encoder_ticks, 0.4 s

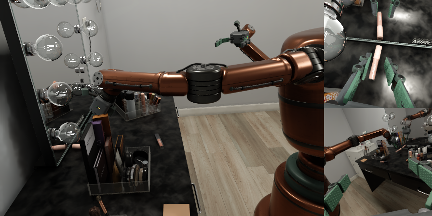R joints 46 32 1 96 -67 84 -46, 557 -73 291, -7 99 -12, 100 7 -5, 138. L joints 61 82 -51 53 -108 58 25, 719 754 68, 40 42 -81, 59 -80 -12, 36. Torso joints 248. Camera -116 1161 564, 63 -65 -42, -73 -68 -5
2569,2411,2063,3139,1288,3004,1523,138,2747,2985,1464,2647,818,2710,2332,36,248

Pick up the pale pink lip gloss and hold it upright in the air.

2569,2411,2063,3139,1288,3004,1523,138,2723,2959,1463,2612,824,2670,2314,36,248
